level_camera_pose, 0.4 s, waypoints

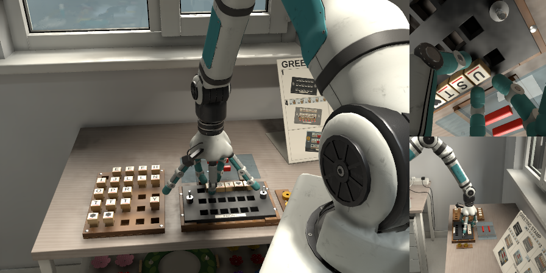R 12 570 798, 0 100 0, -8 0 100, 35, tips 0 -25 146, 109 -36 133, 15 20 147, -16 21 147, -107 -35 135. Base. Camera 1350, 0 48 88, 100 1 0
R503642450500600500492500600035t500500500i500500500m500500500r500500500l500500500 B500500500

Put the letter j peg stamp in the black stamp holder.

R493632450500600500492500600031t500502499i503499497m499499499r501498499l495498496
